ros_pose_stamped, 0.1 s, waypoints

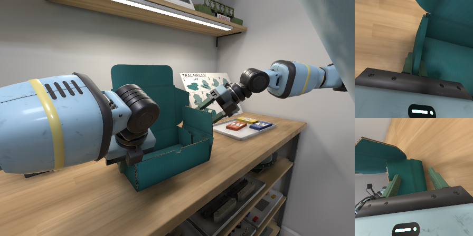R 522 -246 931, 59 51 -62, -7 -73 -67, 74. L 550 43 844, 51 -6 -86, -12 -99 0, 9. Base. Camera 166 203 1086, 71 -65 -26, -68 -73 -1
right_pose: {position: {x: 0.5220, y: -0.2458, z: 0.9307}, orientation: {x: -0.889, y: 0.146, z: -0.276, w: 0.334}}
right_gripper: {position: 0.0739}
left_pose: {position: {x: 0.5496, y: 0.0429, z: 0.8442}, orientation: {x: 0.962, y: -0.057, z: 0.268, w: 0.017}}
left_gripper: {position: 0.0090}
base: {forward: 0.0000, left: 0.0000, turn_left: 0.000}

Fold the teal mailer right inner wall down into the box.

right_pose: {position: {x: 0.5281, y: -0.1886, z: 0.9087}, orientation: {x: -0.888, y: 0.145, z: -0.275, w: 0.339}}
right_gripper: {position: 0.0740}
left_pose: {position: {x: 0.5501, y: 0.0422, z: 0.8419}, orientation: {x: 0.959, y: -0.056, z: 0.276, w: 0.018}}
left_gripper: {position: 0.0047}
base: {forward: 0.0003, left: -0.0003, turn_left: 0.000}
